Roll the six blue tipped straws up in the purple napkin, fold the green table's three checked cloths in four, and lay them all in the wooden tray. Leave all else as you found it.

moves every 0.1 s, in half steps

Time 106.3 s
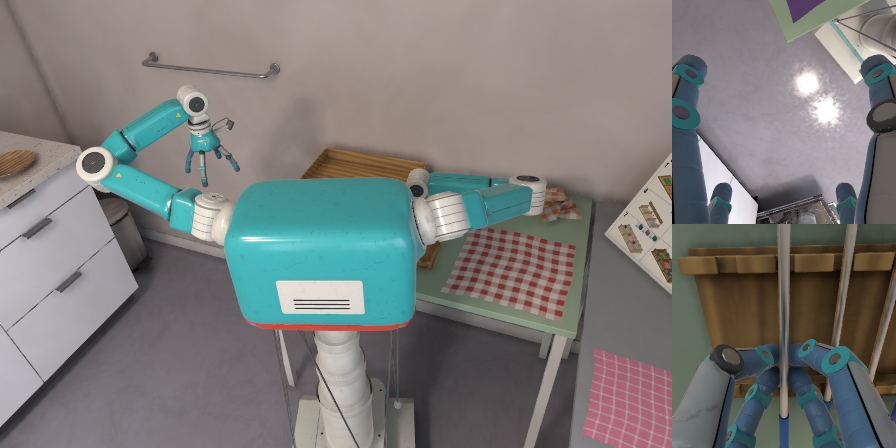C539 R541764551499600500466499594010t500488623i511500623m500512623r489500623e609708523 L396692564500600501600500490126t500573623i573500623m500427623r427500623e339662525

hold
R501496498
hold
hold
R493494502
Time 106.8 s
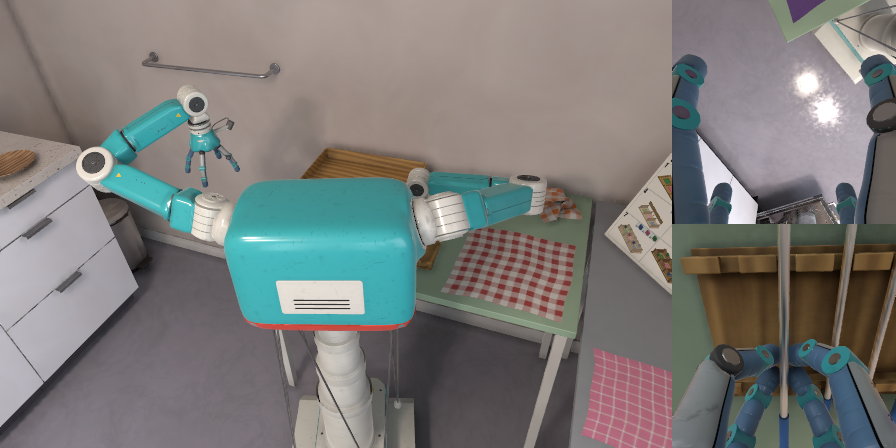C539 R541763551499600500466499594010t500488623i511500623m500512623r489500623e609707523 L396692564500600501600500490126t500573623i573500623m500427623r427500623e339662525

R487488507
R476482514
R467478520500498500500
R466482521500492500500
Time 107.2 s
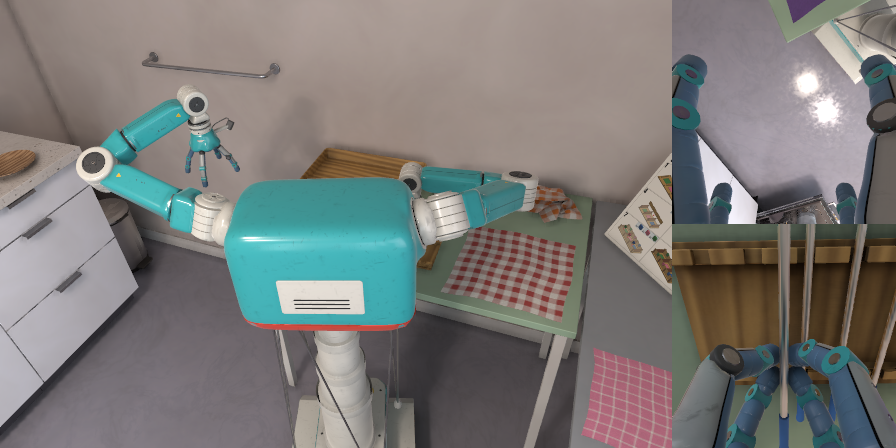C539 R536760555499600500464500593010t500488623i511500623m500512623r489500623e605708529 L396692564500600501600500490126t500573623i573500623m500427623r427500623e339662525

R467490520500484500500
R470496520500480500500
R470498520500478500500
R470498520500476500500
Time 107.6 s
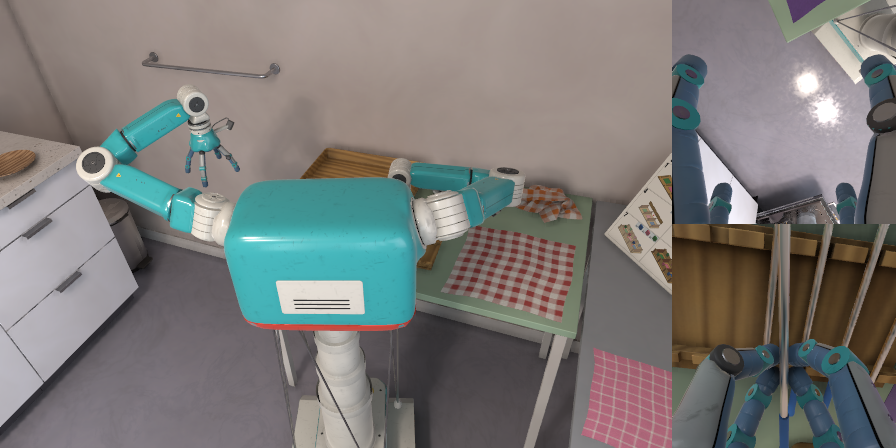C539 R529759560499600500450500587010t500488623i511500623m500512623r489500623e599708535 L396692564500600501600500490126t500573623i573500623m500427623r427500623e339662525

R469498517500476500500
R469498517502478501500
R471498518502478501500
R471498518500476500500
